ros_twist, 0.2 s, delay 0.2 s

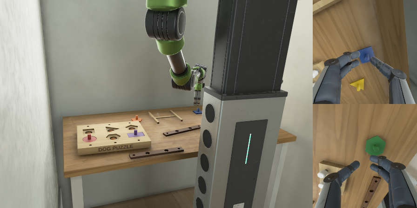R 314 -423 70, 1 1 -100, -91 -41 -1, 23, tips 0 -21 146, 12 19 146, -12 19 147. L 616 -210 74, 0 1 -100, 92 -40 -1, 23, tips 0 21 145, 12 -20 147, -12 -20 147. Base. Camera -799 534 563, 90 -30 -31, -30 -95 4

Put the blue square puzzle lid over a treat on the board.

right_twist: {linear: {x: -0.003, y: 0.001, z: -0.055}, angular: {x: 0.00, y: 0.00, z: 0.00}}
right_gripper: {position: 0.023}
right_thumb: {thumb_x: 0.000, thumb_y: 0.000, thumb_z: 0.000}
right_index: {index_x: 0.000, index_y: 0.000, index_z: 0.000}
right_middle: {middle_x: 0.000, middle_y: 0.000, middle_z: 0.000}
left_twist: {linear: {x: 0.002, y: -0.001, z: -0.021}, angular: {x: 0.00, y: 0.00, z: 0.00}}
left_gripper: {position: 0.024}
left_thumb: {thumb_x: 0.000, thumb_y: 0.000, thumb_z: 0.000}
left_index: {index_x: 0.000, index_y: 0.000, index_z: 0.000}
left_middle: {middle_x: 0.000, middle_y: 0.000, middle_z: 0.000}
cmd_vel: {linear: {x: 0.000, y: 0.000}, angular: {z: 0.00}}
